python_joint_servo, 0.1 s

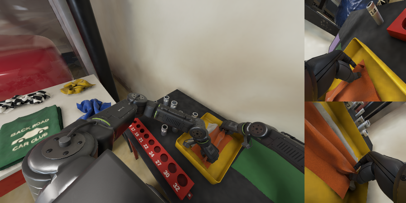R joints 75 30 -99 65 107 -34 -58, 638 -114 36, 25 -6 -97, 26 97 1, 1, tips 13 29 104, 13 50 105, 5 35 59, -8 35 53, -18 33 48. L joints 66 23 -93 98 79 -45 -38, 423 -68 33, 16 -5 -99, 26 97 -1, 2, tips 13 -29 104, 13 -50 105, 5 -37 58, -8 -34 51, -18 -34 47. Torso joints 676. Base. Head 36 44. Camera 121 48 601, 58 43 -69, 59 -81 0
right.servo_j([1.316, 0.525, -1.719, 1.131, 1.867, -0.595, -1.008])
right.gripper.move(0.001)
right.move_thumb(0.013, 0.029, 0.104)
right.move_index(0.013, 0.050, 0.105)
right.move_middle(0.005, 0.035, 0.059)
right.move_ring(-0.008, 0.035, 0.053)
right.move_little(-0.018, 0.033, 0.048)
left.servo_j([1.152, 0.406, -1.617, 1.708, 1.387, -0.778, -0.657])
left.gripper.move(0.002)
left.move_thumb(0.013, -0.029, 0.104)
left.move_index(0.013, -0.050, 0.105)
left.move_middle(0.005, -0.037, 0.058)
left.move_ring(-0.008, -0.034, 0.051)
left.move_little(-0.018, -0.034, 0.047)
torso.move(0.676)
base.move(0.000, 0.000, 0.000)
head.move(0.631, 0.762)

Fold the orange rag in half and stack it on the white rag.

right.servo_j([1.315, 0.536, -1.717, 1.141, 1.867, -0.595, -1.011])
right.gripper.move(0.008)
right.move_thumb(0.013, 0.024, 0.104)
right.move_index(0.013, 0.055, 0.105)
right.move_middle(0.005, 0.035, 0.060)
right.move_ring(-0.009, 0.035, 0.053)
right.move_little(-0.017, 0.032, 0.049)
left.servo_j([1.152, 0.399, -1.618, 1.706, 1.382, -0.778, -0.649])
left.gripper.move(0.010)
left.move_thumb(0.012, -0.022, 0.105)
left.move_index(0.012, -0.056, 0.106)
left.move_middle(0.005, -0.037, 0.060)
left.move_ring(-0.008, -0.034, 0.052)
